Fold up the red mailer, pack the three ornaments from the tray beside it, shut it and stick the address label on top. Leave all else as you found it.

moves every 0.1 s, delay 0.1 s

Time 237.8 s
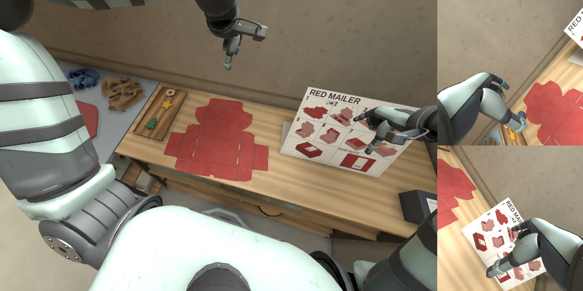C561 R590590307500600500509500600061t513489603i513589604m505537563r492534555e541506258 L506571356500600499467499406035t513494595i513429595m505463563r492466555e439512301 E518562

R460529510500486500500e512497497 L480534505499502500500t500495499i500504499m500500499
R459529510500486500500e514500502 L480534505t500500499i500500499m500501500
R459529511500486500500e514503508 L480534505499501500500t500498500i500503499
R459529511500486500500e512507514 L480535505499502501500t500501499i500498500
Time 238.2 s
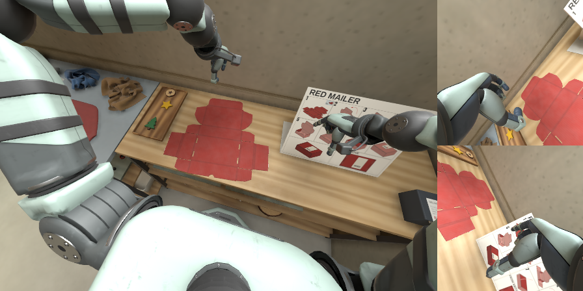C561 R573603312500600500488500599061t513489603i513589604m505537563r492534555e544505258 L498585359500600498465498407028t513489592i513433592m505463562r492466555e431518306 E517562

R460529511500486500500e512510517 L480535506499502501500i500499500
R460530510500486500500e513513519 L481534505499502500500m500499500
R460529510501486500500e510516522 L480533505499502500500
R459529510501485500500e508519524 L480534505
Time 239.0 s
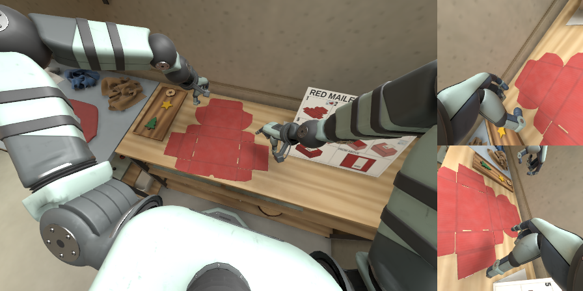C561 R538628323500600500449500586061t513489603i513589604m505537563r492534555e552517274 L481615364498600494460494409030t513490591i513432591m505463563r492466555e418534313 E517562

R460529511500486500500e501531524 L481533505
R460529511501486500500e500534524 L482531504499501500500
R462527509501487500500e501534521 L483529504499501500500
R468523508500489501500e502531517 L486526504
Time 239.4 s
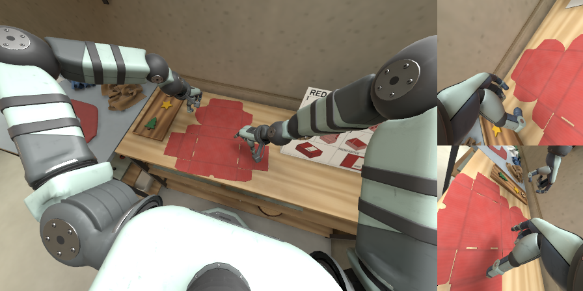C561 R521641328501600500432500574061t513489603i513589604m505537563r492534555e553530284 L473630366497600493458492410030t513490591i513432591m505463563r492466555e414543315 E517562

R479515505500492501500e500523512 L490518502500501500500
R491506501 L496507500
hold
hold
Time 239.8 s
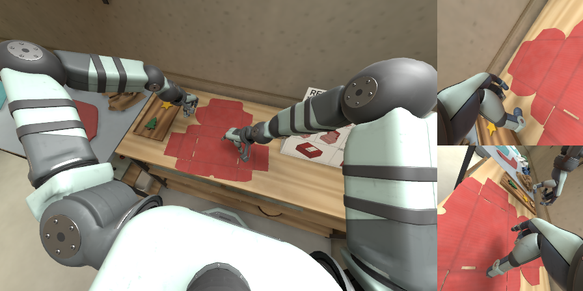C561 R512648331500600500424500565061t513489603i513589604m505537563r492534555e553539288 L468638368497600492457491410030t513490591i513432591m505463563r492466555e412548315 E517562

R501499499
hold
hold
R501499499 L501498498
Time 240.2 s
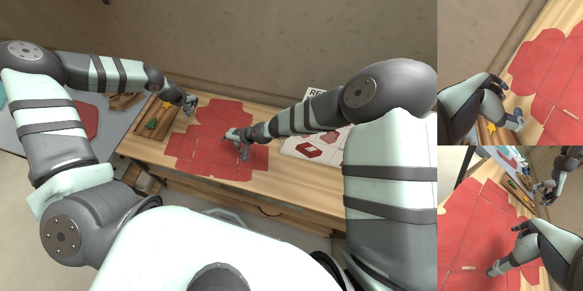C561 R511648331500600500424500565061t513489603i513589604m505537563r492534555e553539289 L468638368497600492457492410030t513490591i513432591m505463563r492466555e412548316 E517562

hold
hold
L501499499
hold
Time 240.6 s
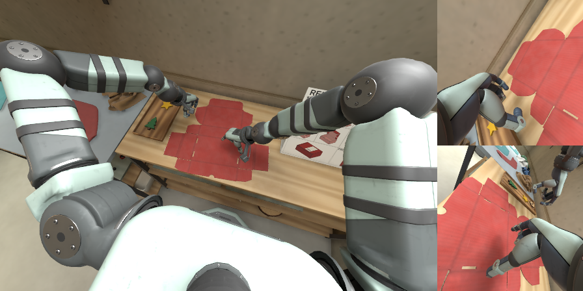C561 R512648331500600500424500565061t513489603i513589604m505537563r492534555e553539289 L468638368497600492457492410030t513490591i513432591m505463563r492466555e412547316 E517562

R499500499 L501500501
R489505501e501510504 L503506509499500501500
R476512504e498520508 L505514520
R466517507e494529511 L506522530498500501500
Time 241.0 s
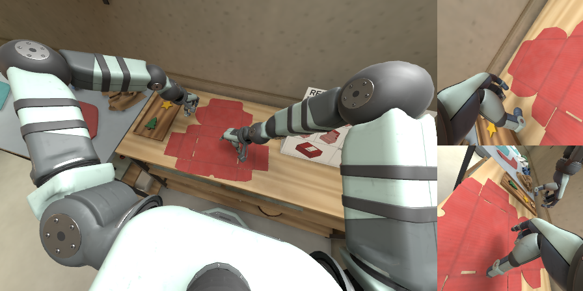C561 R508650332500600500424500566061t513489603i513589604m505537563r492534555e553540290 L469640371496600491457490410030t513490591i513432591m505463563r492466555e414548317 E518562

R459520509500499500500e492536512 L507527536498500501500
R459520509e492540511 L508528538498500501500
R463519507501500500500e489538508 L508528538498500501500
R475517503e493532505 L508527538498500501500
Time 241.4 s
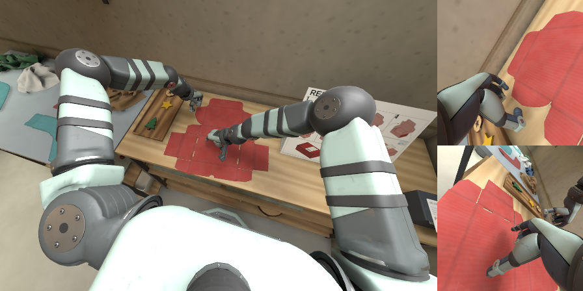C561 R492658336500600499424500565061t513489603i513589604m505537563r492534555e550554294 L472651386494599488457486411030t513490591i513432591m505463563r492466555e427556324 E518562

R487515501e499527503 L507526536498500501500
R497515500e504524502 L506522530499500501500
R500515499e504520501 L505520522
R500509499 L503516513
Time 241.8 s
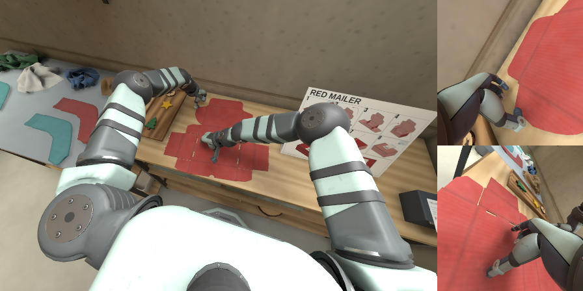C561 R487665337500600500424500565061t513489603i513589604m505537563r492534555e549566295 L474662400493598484457483411030t513490591i513432591m505463563r492466555e444572328 E518562

R500503499 L500514504
L499512500
L500512499500500500500
L500508499
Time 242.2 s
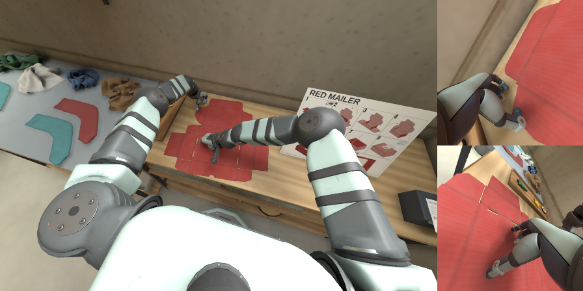C561 R487667337500600501424500565062t512489603i513589604m505537563r492534555e549569296 L475669403493599485457483411029t513490591i513432591m505463563r492466555e451583328 E518562

hold
Rt500501501 Li499497502
Li499496503
Li499495503
R501506499t501502501 L498502492
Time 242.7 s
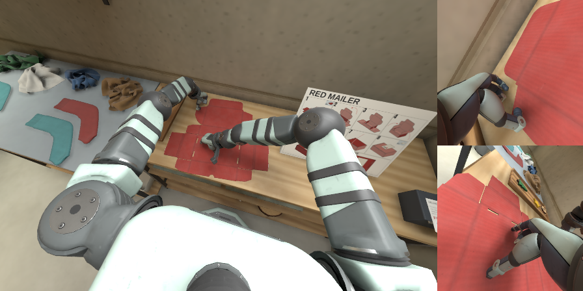C561 R487667337500600501424500565062t512489603i513589604m505537563r492534555e549569296 L475670404493599485457484411028t513490591i513435590m505463563r492466555e453586327 E518562

R500510499 L498501488i499494503
R501510498 L497500485i499495503
L497500486
R502510498t501505502 L498501491
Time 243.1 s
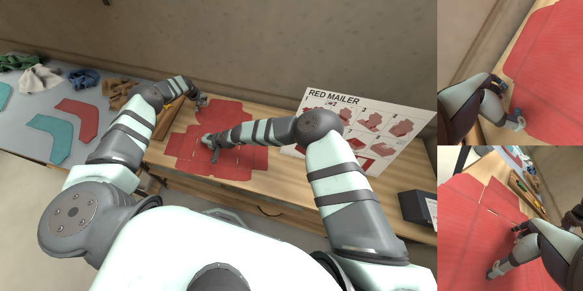C560 R486668338499600501424498565063t512487602i512588604m505537563r492534555e549570297 L474669401493599486457484411031t513490591i512429592m505463563r492466555e448581329 E517562

Li500501500
Ri501501500 L499502497i500502500
Rt502506502 Li501503500
Li501503500
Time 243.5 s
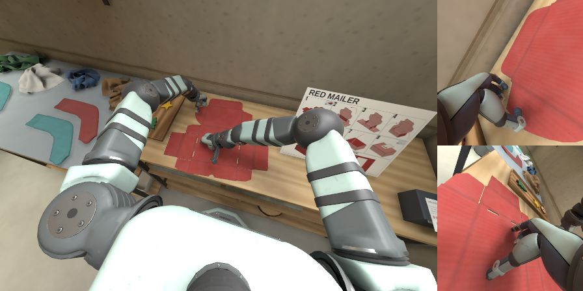C560 R486668338499600501424499565063t512487602i512589604m505537563r492534555e549570297 L474669400493599485457484411031t513490591i512429592m505463563r492466555e446579329 E517562

Rt502507502i501501499
L499501496i500503500
Rt502508503 L499500494i500502500
L499500495
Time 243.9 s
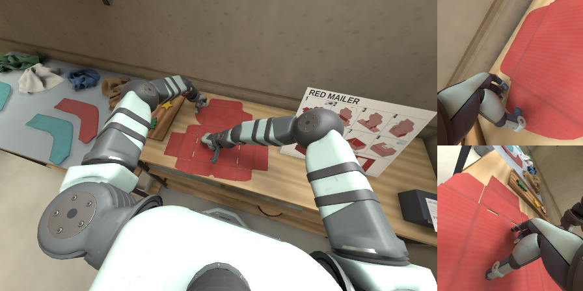C561 R486668338499600501424499565063t513487602i513588604m505537563r492534555e549570297 L474669399493599485457483411030t513490591i513432592m505463563r492466555e445578329 E517562

Rt501509503
Ri500503499 Li500502499
Rt501510503
Ri501503499 L500500498
Rt502510503 L499500496
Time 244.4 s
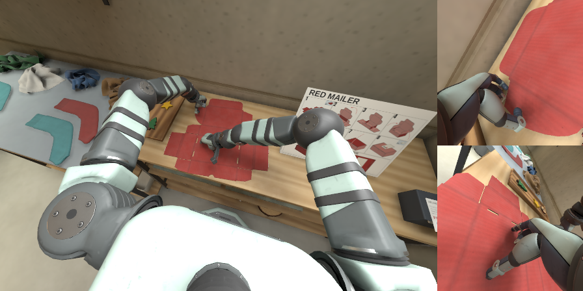C561 R486667338499600501424499565063t512488603i513589604m505537563r492534555e549570296 L473669398493599485457483411030t513490591i513431592m505463563r492466555e444577329 E517562

L499500494
Rt502510503
L500501496i501506499
Rt501511503 Li501508499
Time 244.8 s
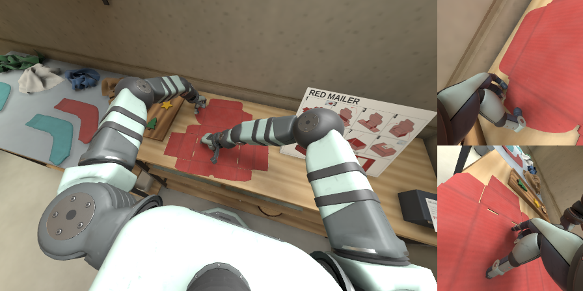C561 R486667338500600501424499565062t513488603i513590604m505537563r492534555e549569296 L473669397493599485457483411032t513490591i512428592m505463563r492466555e443576329 E517562

L500501497
Ri500501500 Li501509499
L500501498i501510499
Rt501511503 L500500499i502511498
L500495499i502511498
L500489497i502511498
Rt501512503i501500500 L499484496
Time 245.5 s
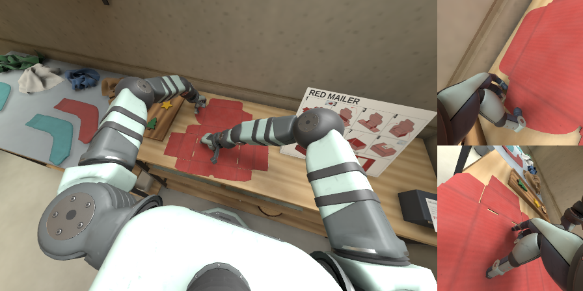C561 R486667338500600501424499565062t513489603i513590603m505537563r492534555e548569296 L473668397493599485457483411031t513490591i513430591m505463563r492466555e443576329 E517562

L499483494i502511498
Ri500499500 L499482492
L498482490e487485498
L498485487i502512498
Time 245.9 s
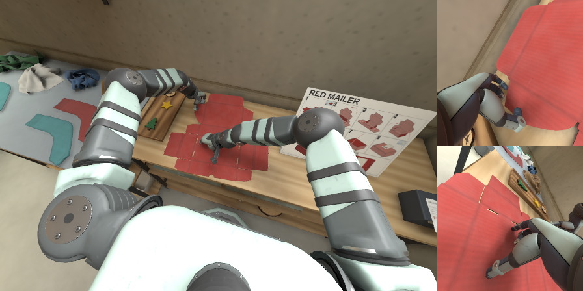C561 R486667338500600501424499565063t513488603i513590603m505537563r492534555e548569296 L473660396493599485458484411031t513490591i513430592m505463563r492466555e440569329 E517562

Ri500499501 L497488485i502512497
Rt501513504 L498494487
Ri500498501 Li502515497
Rt501514504
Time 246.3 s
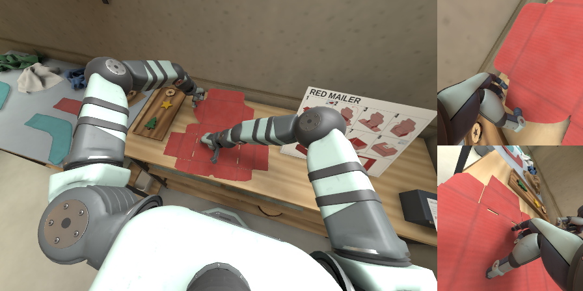C561 R486666338499600501424499565062t513488603i513590604m505537563r492534555e549568296 L473653394494599486458485411031t513490591i512428592m505463563r492466555e435562328 E517562

Li503516496
R501509498 Li503517496
R502500497
R505489497499501499500 Li503518496
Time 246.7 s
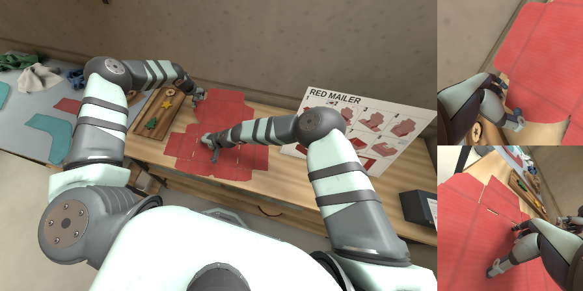C561 R486666337500600500424499565061t513489603i513590604m505537563r492534555e549568296 L472653393494599486458484411030t513490591i513431591m505463563r492466555e435562328 E517562

R518485495500505500500 Li500501500
R534487492501509501500t500499500 Li498490503
R546493490501512501500t499491498i500501500 Li498488503
R550496489500514500500t499489497
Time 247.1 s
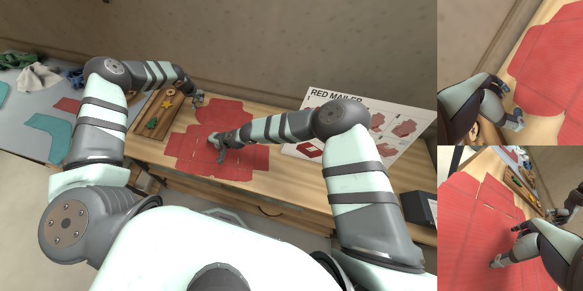C561 R497662335500600501430499572050t514500606i513588604m505537563r492534555e556562295 L473654391493598484457483411027t513490591i514438590m505463563r492466555e435562327 E518562

R550498489500514500500
R549499489500514500500e538495490
R549499489500514500500
R550499489500514500500t500499500
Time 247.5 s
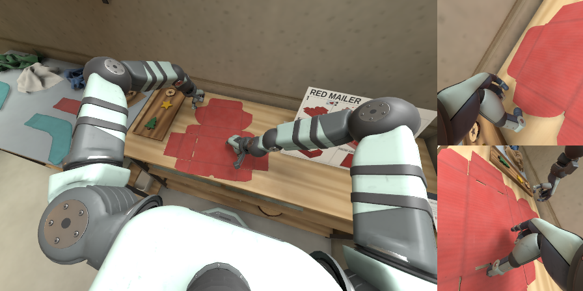C561 R517661330500600501447499585060t513490603i513588604m505537563r492534555e570558291 L472654391493598484457483411029t513490591i513433591m505463563r492466555e435562327 E518562

R550499489500513500500
R549499489500513500500
R544502490500512500500
R536504493501510500500
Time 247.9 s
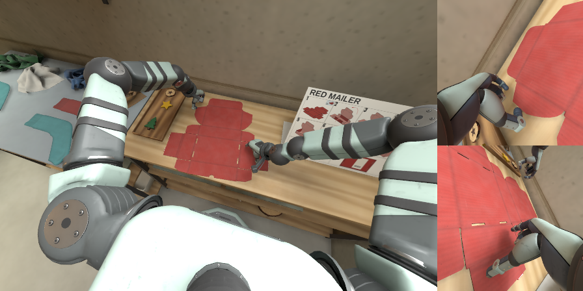C561 R538661326500600501464499593061t513489603i513588604m505537563r492534555e584556285 L472655391493599484457483411029t513490591i513432591m505463563r492466555e434562327 E517562

R523509495500506500500
R510513497500503500500
R503516498
R500516499
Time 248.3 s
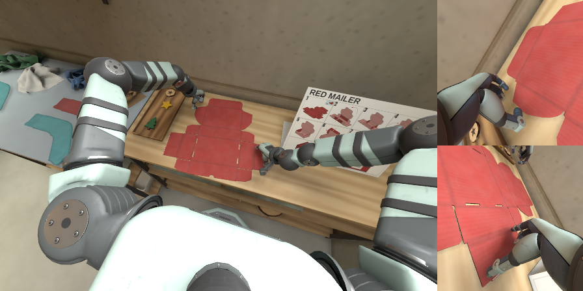C561 R546666324500600501472499596060t513490603i513588604m505537563r492534555e590558282 L472655392493599484457483411029t513490591i513432591m505463563r492466555e434562327 E517562

R500510499
R501509498
Rt501503501
Rt501504501 L501500500
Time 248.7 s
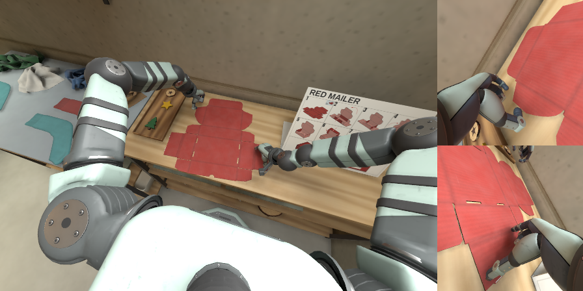C561 R546667325500600502472498596063t512487602i513588604m505537563r492534555e590561283 L473655392493599484457483411029t513490591i513432591m505463563r492466555e435563328 E518562

Rt501505502i500502500
R502510497
R502512497t501506502
R502513497
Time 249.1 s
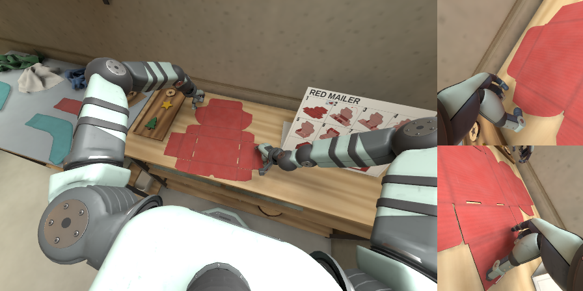C561 R546667326499600502472498596064t512486602i512589604m505537563r492534555e590561283 L473654392493599484457483411029t513490591i513432591m505463563r492466555e435563328 E517562

Rt502507503i501502500
Rt502509503
hold
Rt503510503
R501511497t503511504 L501500501
R499501497e504503498 L501503505
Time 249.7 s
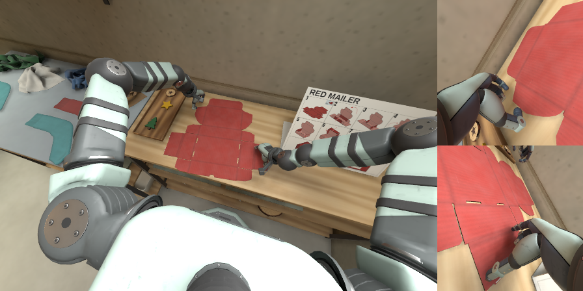C560 R546667326500600502472498596065t512486602i513590603m505537563r492534555e590561284 L473654392493599484457483411029t513490591i513432591m505463563r492466555e435563329 E517562

R495490498500498500500t503512504i501500500e500494499 L502506510
R477487503501493501500i501499500e488492506 L503507513
R458490507501488500500t501502500i500499500e476497514 L502507512
R447494508500486500500t499495498 L501507509500499500500
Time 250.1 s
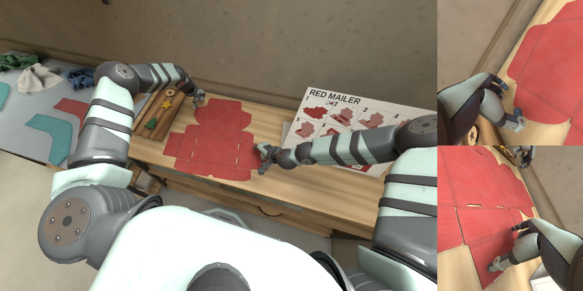C561 R542664325499600501468499595054t514497605i514590603m505537563r492534555e587558283 L473657395493598484457482411029t513490591i513432591m505463563r492466555e438566328 E517562

R445496508500485500500t498492498 L500508507
R445498509500485500500 L501509506
R446499510500485500500 L501509505
R446498510500485500500 L501509503
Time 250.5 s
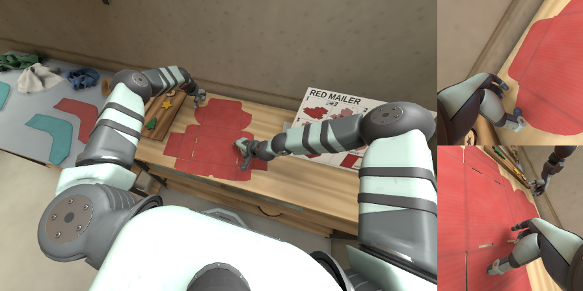C561 R519663330500600501448499586060t513491604i513589603m505537563r492534555e574559290 L473661399493598484458482411029t513490591i513432591m505463563r492466555e444572329 E518562

R446498509500485500500 L500508500
R447498508500485500500 L501507498
R452500507500486500500e466515505 L500507497
R467505505500490500500 L500507497
